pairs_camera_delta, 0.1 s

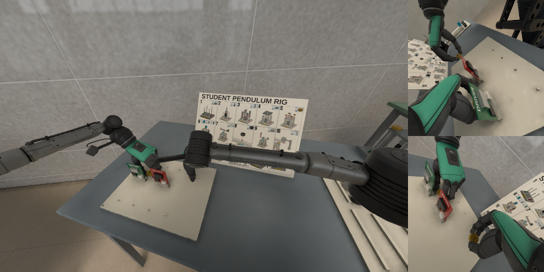R -44 133 475, 3 82 57, -23 -55 80, 17, tips 15 29 124, 24 59 125, 6 61 126, -10 43 56, -22 42 51. L -220 146 545, 2 82 57, -96 -14 24, 32, tips 16 -24 125, 23 -72 126, 7 -70 126, -10 -41 66, -21 -39 60. Base. Head 6 21. Camera 1210, -3 -82 -57

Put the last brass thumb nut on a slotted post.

R: position x=+0 y=+0 z=+0 grip=-15 thumb thumb_x=+1 thumb_y=+15 thumb_z=-4 index index_x=-1 index_y=-6 index_z=-2 middle middle_x=+0 middle_y=-9 middle_z=-4 ring ring_x=+0 ring_y=+0 ring_z=+0 little little_x=+1 little_y=-1 little_z=+1 | L: position x=+0 y=+0 z=+0 grip=-10 thumb thumb_x=-1 thumb_y=-5 thumb_z=+0 index index_x=+0 index_y=+7 index_z=+0 middle middle_x=+0 middle_y=+6 middle_z=+0 ring ring_x=+0 ring_y=+0 ring_z=+0 little little_x=+0 little_y=+0 little_z=+0 | base forward=+0 left=+0 turn_left=+0.0
